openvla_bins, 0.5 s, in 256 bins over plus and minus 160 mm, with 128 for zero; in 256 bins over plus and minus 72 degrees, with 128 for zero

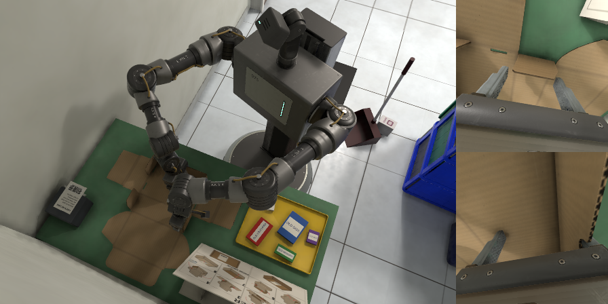R -190 126 1382, 14 51 85, 40 -82 42, 100. L -174 250 1275, -11 39 91, -39 83 -40, 82. Base. Camera 1310, -1 -44 -90

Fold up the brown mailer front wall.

128 128 128 128 128 128 232 139 132 125 127 130 127 190 128 128 128
